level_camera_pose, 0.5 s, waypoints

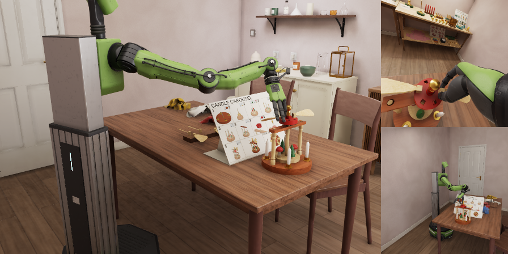R 386 433 1542, 16 98 9, -2 10 -100, 54, tips 18 38 125, 23 60 124, 4 153 102, -18 144 98. Base. Camera 672, -1 30 95, 100 2 0
R596608635516598509498510400054t500500500i500500500m500500500r500500500 B500500500

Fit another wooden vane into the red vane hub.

R596609638537593502473513404039t502514495i498489496
